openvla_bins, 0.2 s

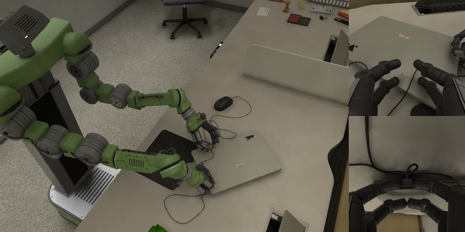R 137 263 1180, 61 36 70, -33 -69 64, 15, tips 19 -16 130, 18 15 130, -18 8 132, -18 -8 132. L 163 120 1260, 62 79 3, -69 56 -46, 20, tips 18 18 146, 18 -18 147, -18 -21 148, -18 29 151. Camera 1075, -5 -67 -74

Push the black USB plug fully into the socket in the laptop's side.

126 123 122 128 128 128 85 128 118 128 128 139 128 128 141 128 128 115 128 115 120 135 129 129 129 42 128 128 128 128 128 128 128 130 127 128 121 126
